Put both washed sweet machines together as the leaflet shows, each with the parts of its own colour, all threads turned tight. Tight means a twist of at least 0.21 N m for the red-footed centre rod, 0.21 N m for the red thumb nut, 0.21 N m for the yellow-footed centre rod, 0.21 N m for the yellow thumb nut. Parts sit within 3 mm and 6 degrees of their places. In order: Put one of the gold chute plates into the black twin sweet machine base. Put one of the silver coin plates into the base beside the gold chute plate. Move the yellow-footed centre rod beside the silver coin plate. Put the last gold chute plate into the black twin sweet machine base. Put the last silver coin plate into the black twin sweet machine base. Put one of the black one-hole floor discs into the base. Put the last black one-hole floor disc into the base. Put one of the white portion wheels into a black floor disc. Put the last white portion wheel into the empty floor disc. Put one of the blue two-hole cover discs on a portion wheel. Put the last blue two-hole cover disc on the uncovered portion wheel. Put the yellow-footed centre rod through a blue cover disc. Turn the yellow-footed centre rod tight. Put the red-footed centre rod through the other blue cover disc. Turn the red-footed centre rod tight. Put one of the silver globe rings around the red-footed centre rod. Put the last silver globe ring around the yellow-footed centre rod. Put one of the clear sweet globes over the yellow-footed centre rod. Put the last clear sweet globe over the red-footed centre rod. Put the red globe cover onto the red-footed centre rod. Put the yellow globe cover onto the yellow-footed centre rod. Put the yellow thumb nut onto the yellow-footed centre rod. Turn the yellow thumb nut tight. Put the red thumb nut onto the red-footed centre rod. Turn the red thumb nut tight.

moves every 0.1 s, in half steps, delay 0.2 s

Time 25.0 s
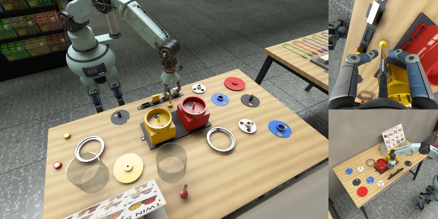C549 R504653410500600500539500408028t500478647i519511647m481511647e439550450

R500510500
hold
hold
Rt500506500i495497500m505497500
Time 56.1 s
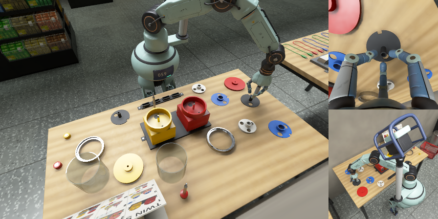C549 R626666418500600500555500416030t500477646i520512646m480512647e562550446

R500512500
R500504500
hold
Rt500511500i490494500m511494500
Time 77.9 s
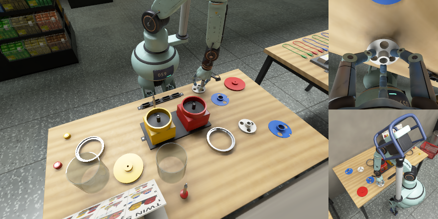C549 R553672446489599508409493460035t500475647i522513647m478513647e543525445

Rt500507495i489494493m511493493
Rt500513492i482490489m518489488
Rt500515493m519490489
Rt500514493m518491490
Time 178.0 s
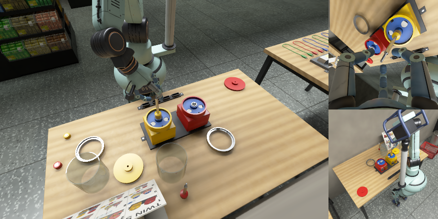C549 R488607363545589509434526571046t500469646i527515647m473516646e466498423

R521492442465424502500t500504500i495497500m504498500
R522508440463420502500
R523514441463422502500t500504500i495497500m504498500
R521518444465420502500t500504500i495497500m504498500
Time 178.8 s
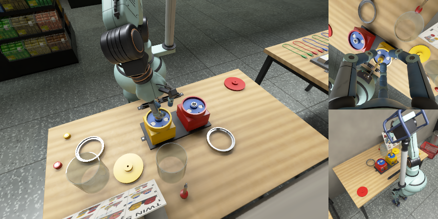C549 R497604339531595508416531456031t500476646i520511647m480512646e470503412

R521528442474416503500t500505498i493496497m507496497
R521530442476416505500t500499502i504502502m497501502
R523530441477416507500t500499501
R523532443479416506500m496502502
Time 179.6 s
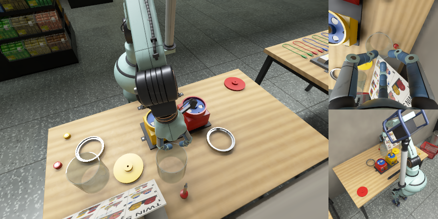C549 R506616315516599504514502401027t500478646i518510647m481511647e479520390

R523538441488414510500
R523540441490414509500
R519542444490418509500
R517544451491428507500
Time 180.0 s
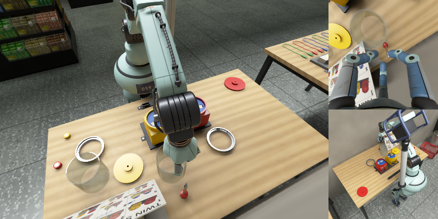C549 R511625300507600502578496437028t500478646i519511647m481511647e484534380

R516542460495440506500
R509536474497462505500
R505526488499482502500
R501512498498494501500
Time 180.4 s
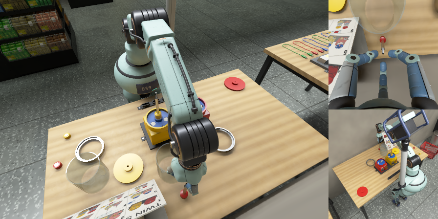C549 R514634290501600500599499483028t500478646i519511647m481511647e489551372

hold
R500500500
R501502498500500500500
hold
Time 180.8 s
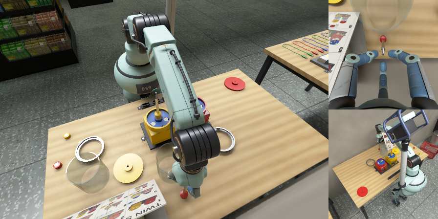C549 R515637289500600500599500488028t500478646i519511647m481511647e489554371

R500500500
hold
hold
R500506500
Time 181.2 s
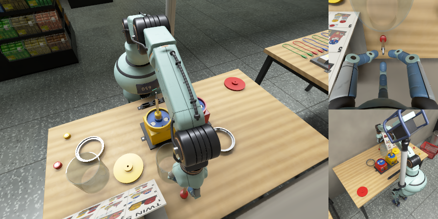C549 R515637289500600500599500488028t500478646i519511647m481511647e490555370

R500516500
R498532501500498500500
R498546501
R500556500
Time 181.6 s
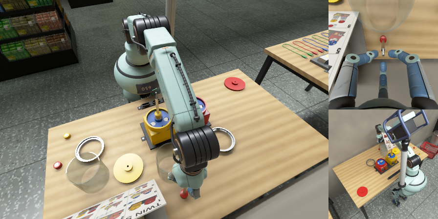C549 R515639289500600500599500488028t500478646i519511647m481511647e490555370

R500560500
R500558500
R500546500
R500532500
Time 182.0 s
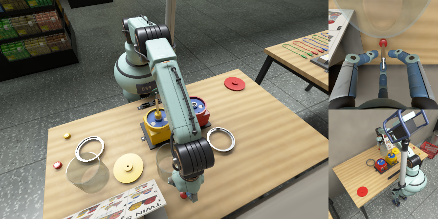C549 R515650289500600500599500489028t500478646i519511647m481511647e490561369

R500520500
R500510500
hold
hold
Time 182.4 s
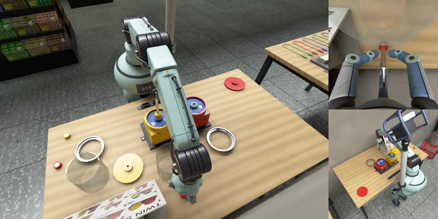C549 R515658289500600500599500489028t500478646i519511647m481511647e490565367

Rt500505500i495497500m505498500
hold
Rm505497500
Rt500505500i495497500m505497500
Ri495497500m505497500
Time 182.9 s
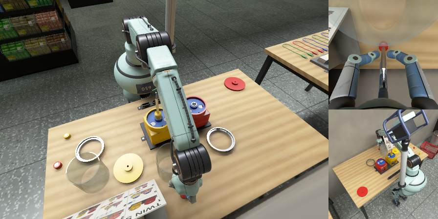C549 R515658289500600500599500489019t500483646i515509647m485509647e490565367

Rt500505500i495497500m505497500
Rt500505500i495497499m505497499
Rt500505500i499500499m501499499
Rt500505497i491495495m509495495
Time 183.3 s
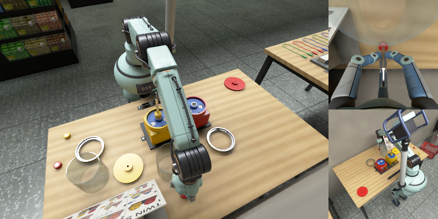C549 R515658289500600500599500489010t500487647i511506647m489507648e490565367

Rt500516490i477487484m523487484
Rt500525482i466480471m534480471
Rt500527480i465480467m535480467
Rt500526481i466481468
hold
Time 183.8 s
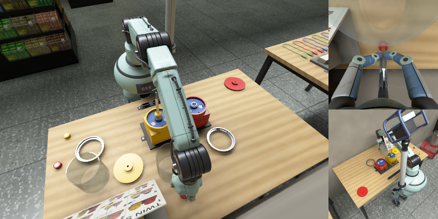C549 R515658289500600500599500489005t500490646i509505646m490506647e490565367

Rt500525482
hold
hold
R500488500
R502474501500498500500
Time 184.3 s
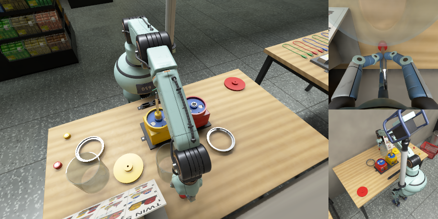C549 R515658289500600500599500489005t500491645i509505646m490506646e490565367

R511456509500492500500
R523442521500484500500
R540430536500470500500
R550430552500458500500
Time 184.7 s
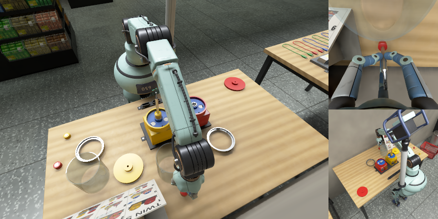C549 R516651291500600499600500493005t500491645i509505646m490506646e491562369

R555436567500448500500
R554444578501440502500
R545450585501436502500
R537454591502432499500
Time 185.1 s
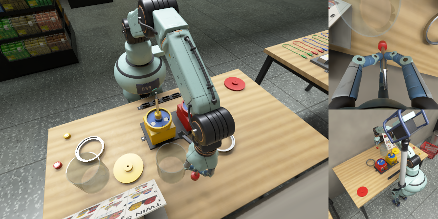C549 R527637303500600499596500527005t500491645i509505646m490506646e495545377

R526460597502430499500
R517462603502428501500
R509466604501430502500
R503470603501430502500
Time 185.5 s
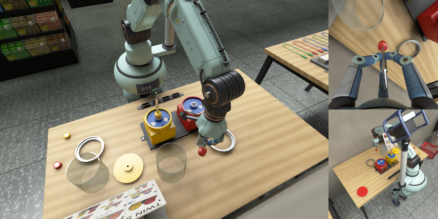C549 R534628324500600499570501572005t500491645i509505646m490506646e497527390

R495472606502430501500
R491472607502428501500t500525483i465482469
R491476605502428499500
R491478605502430499500
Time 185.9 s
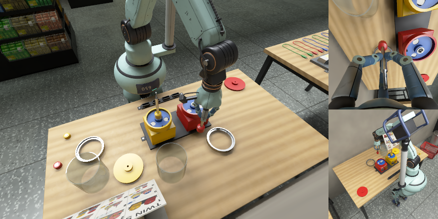C549 R535622344500600498529502596005t500491645i509505646m490506646e494512406

R493480604502432501500
R495482599502434501500
R499494584502444501500
R502506564502456501500
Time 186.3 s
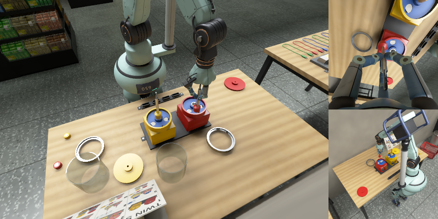C549 R533617370500600498470502595005t500491645i509505646m490506646e487502421

R502514537502474501500
R501516516502488499500
R500512506
R501506502
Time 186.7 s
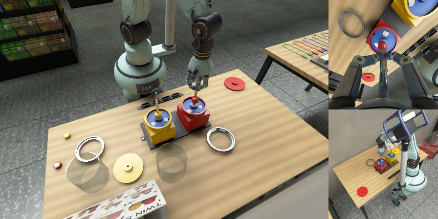C549 R533618382500600499445501583005t500491645i509505646m490506646e485499427

R502500499500500500500
hold
hold
R500500500m536480467
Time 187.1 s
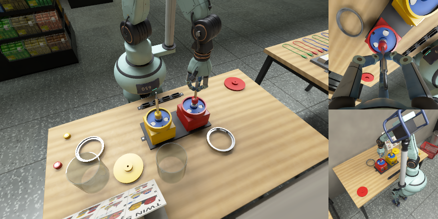C549 R533619382500600499444500583005t500491645i509505646m490506646e485499427

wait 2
R498506501
R497514503
R499514502
R501512502
R500508500
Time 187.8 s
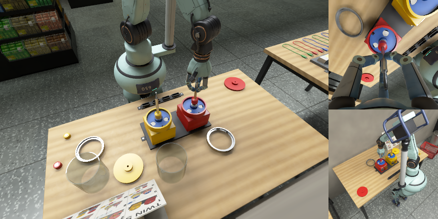C549 R533621383500600499444500583005t500491645i509505646m490506646e486499426

hold
Rt500527481i466481469m534481468
hold
hold
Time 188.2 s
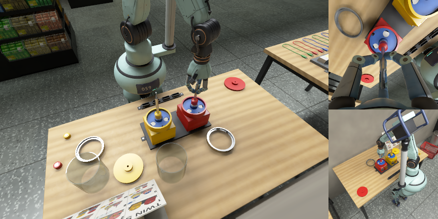C549 R533622382500600499444501583005t500489646i509504646m491505646e487500426

R497502505500526500500t500523485i470484475m530483474
R497504505500558500500t500520487i473486479m527485478
R497504503500586500500t500518489i475488482m524486482
R497504503502608499500t500517490i476490484m522487484
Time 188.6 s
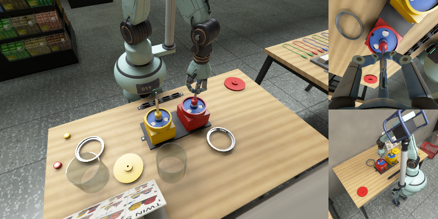C549 R533622382500600499456501590005t500489646i510503646m491505646e486500426

R497504503502616499500t500517491i477491485
R497504503501618502500m521487485
R497504503501618502500t500516491
R497504503502620499500i478491486
